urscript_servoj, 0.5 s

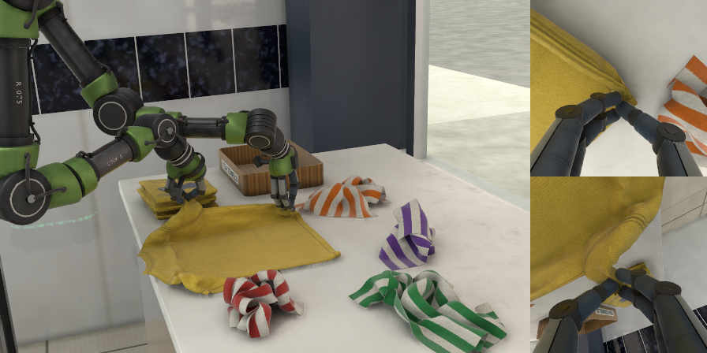R joints -33 -16 119 -6 -63 -112, 378 42 117, 0 60 -80, -93 30 23, 0, tips 0 -8 145, 12 5 147, -12 5 147. L joints -24 25 63 -41 -67 -107, 644 47 52, 9 0 -100, 78 62 8, 0, tips 0 5 145, 12 -5 146, -12 -4 147. Torso joints 721. Base. Camera 137 -1485 644, 27 91 -30, 95 -30 -5
servoj([-0.5751, -0.2781, 2.0756, -0.1105, -1.0951, -1.9523]) # right
rq_move(255) # right
set_thumb([0.000, -0.008, 0.145]) # right
set_index([0.012, 0.005, 0.147]) # right
set_middle([-0.012, 0.005, 0.147]) # right
servoj([-0.4225, 0.4334, 1.1029, -0.7098, -1.1750, -1.8710]) # left
rq_move(255) # left
set_thumb([0.000, 0.005, 0.145]) # left
set_index([0.012, -0.005, 0.146]) # left
set_middle([-0.012, -0.004, 0.147]) # left
set_torso([0.721])
set_base([0.000, 0.000, 0.0000])

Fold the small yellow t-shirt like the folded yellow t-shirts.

servoj([-0.4313, -0.3449, 2.0752, 0.0218, -0.9949, -2.1240]) # right
set_thumb([0.000, 0.017, 0.131]) # right
set_index([0.012, -0.015, 0.136]) # right
set_middle([-0.012, -0.014, 0.136]) # right
servoj([-0.4539, 0.4372, 1.0840, -0.7337, -1.1548, -1.8411]) # left
set_thumb([0.000, -0.018, 0.131]) # left
set_index([0.012, 0.014, 0.136]) # left
set_middle([-0.012, 0.017, 0.136]) # left
